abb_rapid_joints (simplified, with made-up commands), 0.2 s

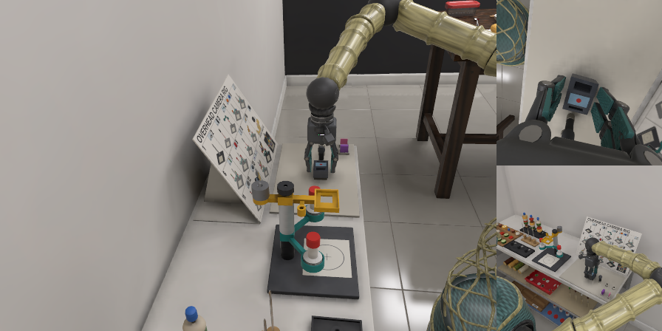R joints 110 36 67 110 102 75 -20, 690 -83 831, 0 0 -100, 100 -3 0, 58. Torso joints 492. Camera 706 971 1529, 16 -82 -55, -99 -14 -8
MoveAbsJ [110.1,36.4,67.4,109.8,102.0,75.3,-19.7], v10, fine, tool0;
g_MoveTo 57.5;
Set_torso [492.4];

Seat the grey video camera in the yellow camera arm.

g_MoveTo 36.5;
